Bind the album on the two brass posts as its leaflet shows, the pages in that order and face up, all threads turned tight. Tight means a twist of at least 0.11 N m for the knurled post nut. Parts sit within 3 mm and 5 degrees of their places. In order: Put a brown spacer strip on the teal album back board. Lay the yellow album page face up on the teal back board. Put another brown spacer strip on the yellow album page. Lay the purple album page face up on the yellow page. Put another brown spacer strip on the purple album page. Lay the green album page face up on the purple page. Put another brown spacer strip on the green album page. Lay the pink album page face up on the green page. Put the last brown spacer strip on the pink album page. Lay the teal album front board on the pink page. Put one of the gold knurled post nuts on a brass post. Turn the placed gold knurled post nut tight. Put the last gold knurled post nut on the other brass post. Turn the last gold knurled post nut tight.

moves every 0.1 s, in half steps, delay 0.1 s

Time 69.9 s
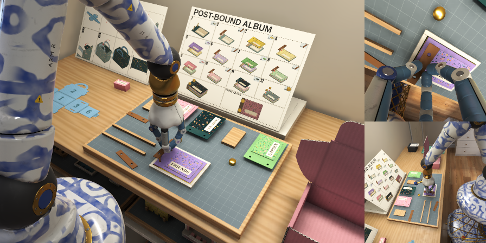C538 R487640403500600500583500444007t500486647i507507645m492507645e453514363

R500510500
R500510500
R500510500
R500512500
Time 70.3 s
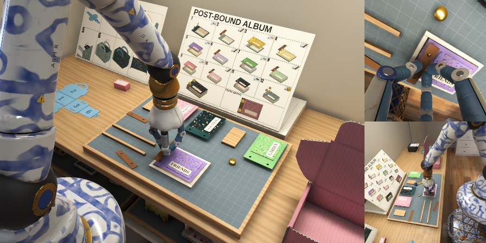C538 R487642403500600500583500444007t500486647i507507645m492507645e453515365

R500512500
R501510498
R501510498
R500510500
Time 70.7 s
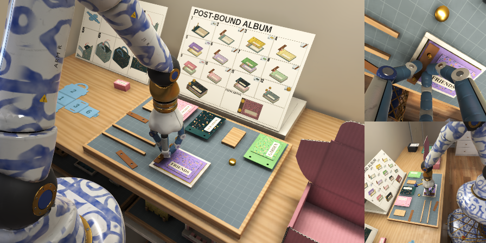C538 R487645403500600500583500444007t500486647i507507645m493507645e454516366

R500510500
R500510500
R500508500
R500498500
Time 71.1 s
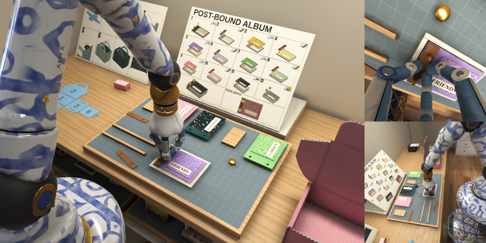C538 R487647403500600500583500444007t500486647i507507645m493507645e455517368

hold
hold
hold
hold
